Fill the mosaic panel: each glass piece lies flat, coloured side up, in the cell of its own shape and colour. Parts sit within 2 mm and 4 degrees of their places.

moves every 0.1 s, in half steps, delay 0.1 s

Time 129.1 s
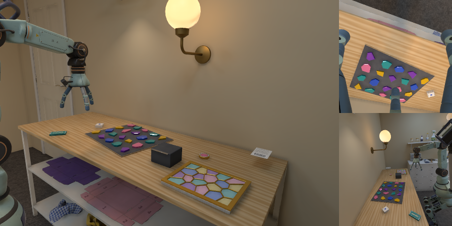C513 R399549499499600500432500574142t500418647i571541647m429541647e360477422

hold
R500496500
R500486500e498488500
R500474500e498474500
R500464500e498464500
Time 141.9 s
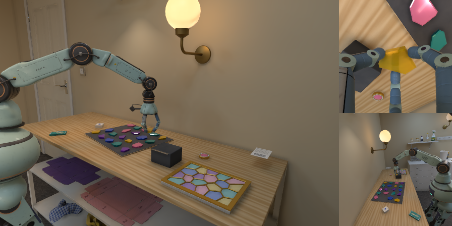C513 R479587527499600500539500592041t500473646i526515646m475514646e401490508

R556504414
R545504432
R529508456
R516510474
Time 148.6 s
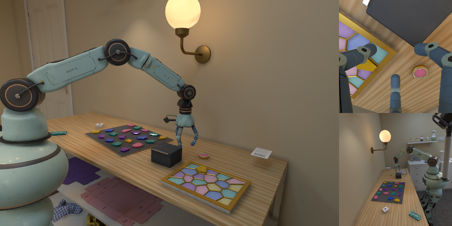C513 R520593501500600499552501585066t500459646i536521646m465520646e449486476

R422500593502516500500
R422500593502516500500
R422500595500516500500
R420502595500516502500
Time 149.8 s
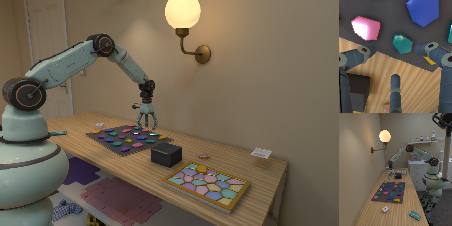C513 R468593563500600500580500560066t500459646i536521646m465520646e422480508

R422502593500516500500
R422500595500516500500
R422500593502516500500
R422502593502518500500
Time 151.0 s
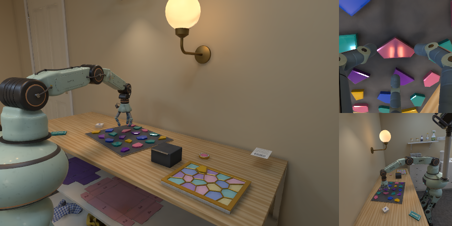C513 R427606611500600499592501538066t500459646i536521646m465520646e401514533

R500514500
R500506500
hold
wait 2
R502512498t500504500i496498500m504498500
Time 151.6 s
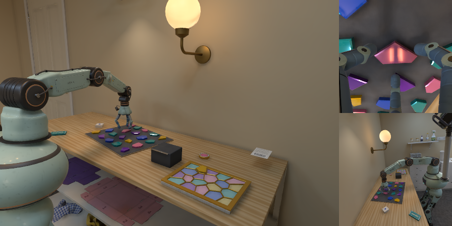C513 R427609611500600500592500538066t500459646i536521646m465520646e401517533

R503526496
R503532496t500504500i496498500m504498500
R502526498t500504500i496498500m504498500
R500516500t500504500i496498500m504498500
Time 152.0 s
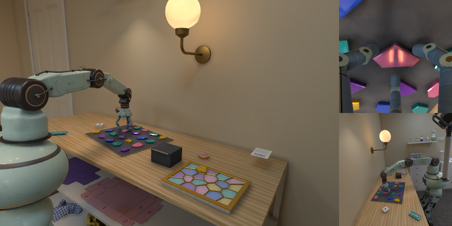C513 R428614610500600499592500538058t500463646i532519646m468519646e402521534

Rt500504500i496498500m504498500
Rt500504500i496497500m504498500
Rt500504500i496497500m504498500
Rt500504500i496497500m504497500
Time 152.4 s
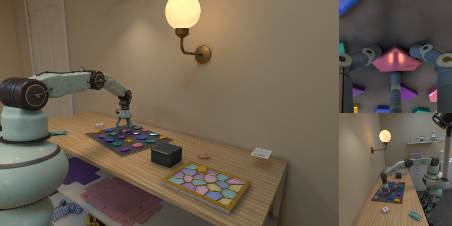C513 R428616610500600500592500538049t500467646i528517646m472516646e402521534

Rt500504500i496498500m504497500
Rt500504500i496498500m504497500
Rt500501500i497498499m503498499
Rt500505498i493496497m507496497
Rt500508497i489494495m511494495
hold
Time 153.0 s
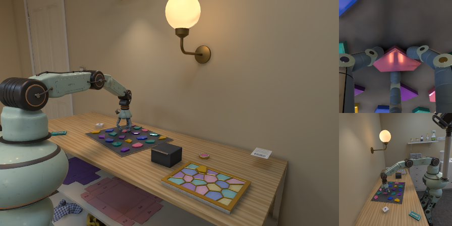C513 R428616610500600500592500538041t500471646i525514646m476514646e402521534

hold
R500480500
R500454500
R503424496
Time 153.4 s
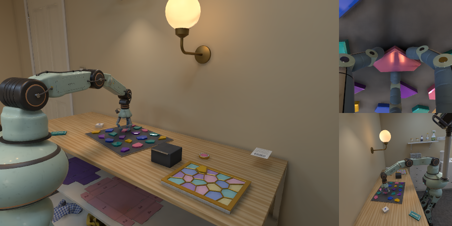C513 R428613610500600500592500538040t500471646i524513646m476514646e402520534

R510408487500504502500
R533416461500510502500
R558438430500516500500
R575468413500520500500
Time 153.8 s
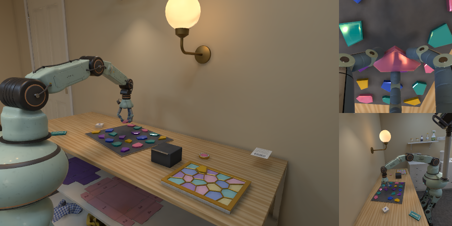C513 R435594602499600500595500532040t500471646i524513646m476514646e405498527

R580490407498522500500
R580500407498522500500
R582498406498524500500
R582498404498524500500
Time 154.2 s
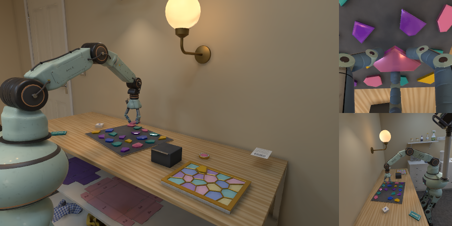C513 R453592581499600500599501515040t500471646i524513646m476514646e414486517

R582500406500522500500
R582500406500522500500
R580498405498522500500
R580498405498522498500
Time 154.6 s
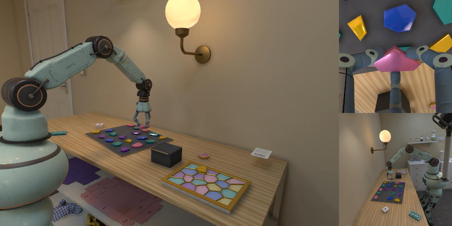C513 R469592563499600500600501500040t500471646i524513646m476514646e421481509

R580500405498522498500
R582498406498522500500
R582498406500522500500
R582500406500522498500
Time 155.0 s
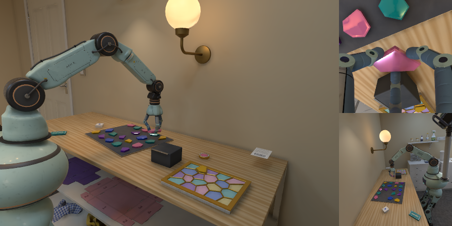C513 R486592542499600500598501483040t500471646i524513646m476514646e430479498

R580500405498524498500i490496497m510494496
R580498407498524500500
R580498407500522500500
R582500406500522500500
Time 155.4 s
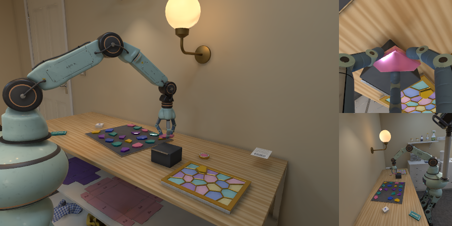C513 R504592521500600500594500466041t500471646i524514646m476514646e439480488

R582500404498522498500
R580500403498522498500
R580498407500520498500
R579500409500516500500
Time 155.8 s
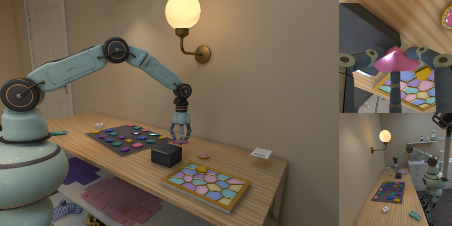C513 R525592498500600500586500449041t500471646i524514646m476514646e451489474

R575502413498510500500
R565502425
R550504439
R533508459
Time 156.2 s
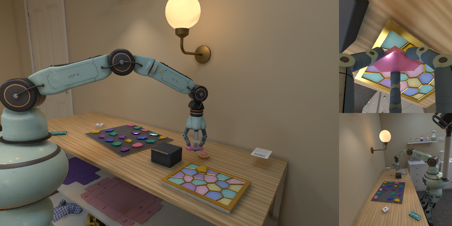C513 R538592482500600500584500445041t500471646i524514646m475514646e457498467

R520508479
R509504491
hold
hold
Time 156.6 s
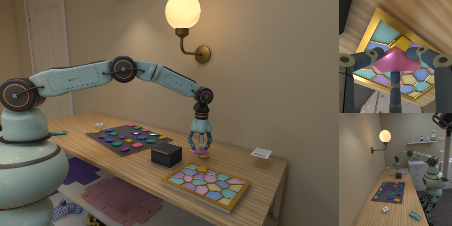C513 R541594478500600500584500445041t500471646i524514646m475514646e460504463

B500499500
B500496500
B500491500
B500486500
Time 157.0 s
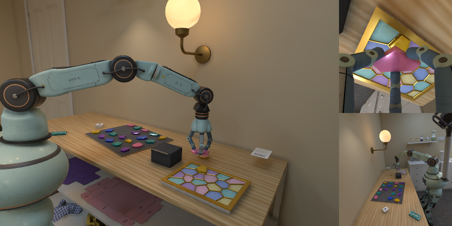C513 R542594477500600499584499445041t500471646i524514646m475514646e460504463

R502502498 B499480500
B499475500
B499471500
B500468500
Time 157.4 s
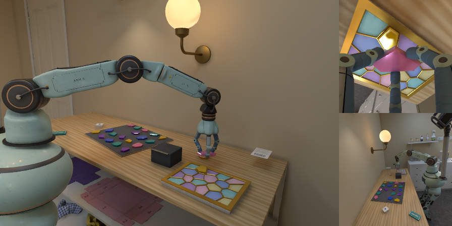C513 R550594471500600499584499445041t500471646i524514646m475514646e467504458

B500466500
B499465500
B499466500
B499467500
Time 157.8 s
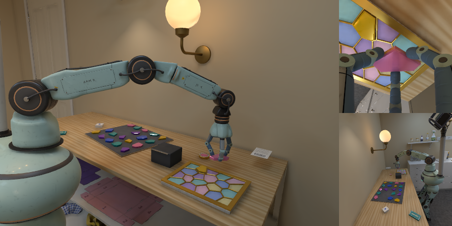C513 R562594463500600500584499445041t500471646i524514646m475514646e478504449

B499469500
B499473500
B500478500
B500483500
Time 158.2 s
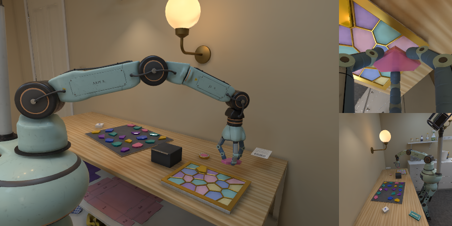C513 R572594454500600500584500445041t500471646i524514646m475514646e489504441

B500488500
hold
hold
hold
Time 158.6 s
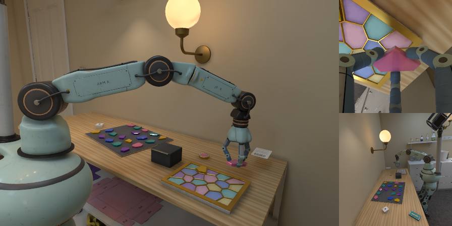C513 R576594452500600500584500445041t500471646i524514646m475514646e494504438

hold
hold
R504516499
R504534499
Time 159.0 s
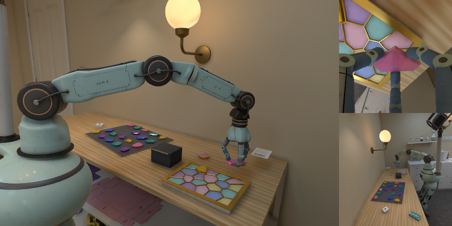C513 R576594452500600500584499445041t500471646i524514646m475514646e494504438

R504548499
R504552499
R502542498502500500500
R500528500
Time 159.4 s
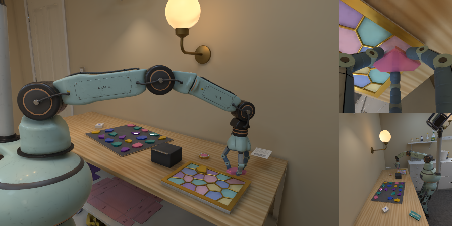C513 R576605452500600500584500445041t500471646i524514646m475514646e495511438

hold
R500502500
hold
hold
R498510498504500501500
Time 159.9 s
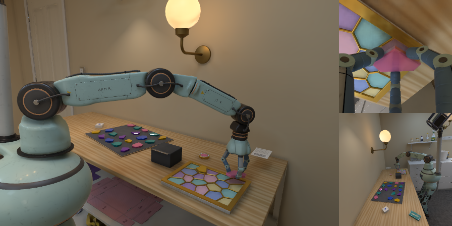C513 R576607452500600500584500445041t500471646i524514646m475514646e496514437

R498520498510500500500
R500524498
R500520498
R500512500
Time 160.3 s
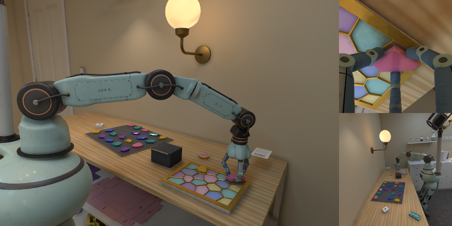C513 R576611452500600505584503445041t500471646i524514646m475514646e496515436

hold
R500500500
hold
Rt500506498i493497498m508496497
R500500500502500502500t500502499i498499499m503499499
R500502500t500499500i501501500m499500500
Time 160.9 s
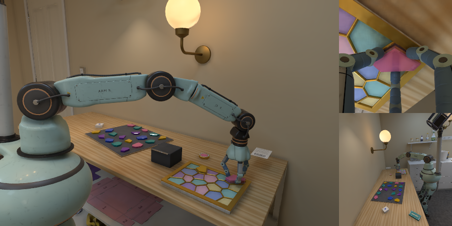C513 R576612452500600505584503445041t500471646i524514646m475514646e496516436

R500504500t500497500i503502500m497501500
Rt500495500i504502500m496502500
R500494500500498500500t500492500i506504500m494504500
R500482500t500495500m495503500
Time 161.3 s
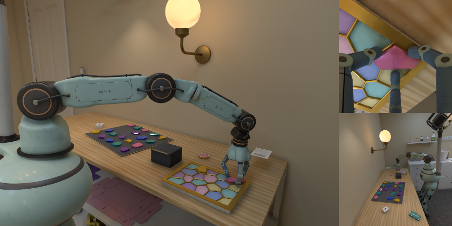C513 R576612452499600506584504446051t500466646i528516646m471516646e497518436

R500464500
R495448503
R481428515500502500500
R460420532
